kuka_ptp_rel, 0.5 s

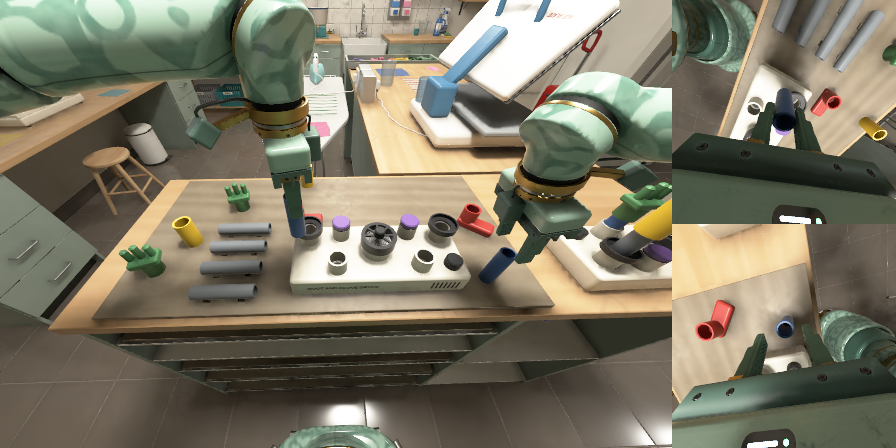R joints 134 60 -118 126 -122 117 -68, 398 -316 129, 1 -25 -97, -100 1 -1, 50. L joints 121 22 -93 101 -106 112 -33, 439 56 193, 0 1 -100, 96 26 1, 27. Torso joints 292. Base. Camera 165 -4 428, 69 -2 -72, -3 -100 0

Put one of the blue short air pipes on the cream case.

R: PTP_REL {A1 0.36, A2 1.51, A3 -0.60, A4 0.62, A5 -0.70, A6 -0.01, A7 -1.01}
L: PTP_REL {A1 -2.89, A2 -9.88, A3 3.28, A4 -0.74, A5 -1.63, A6 -0.50, A7 9.88}
L: GRIP(22.8)
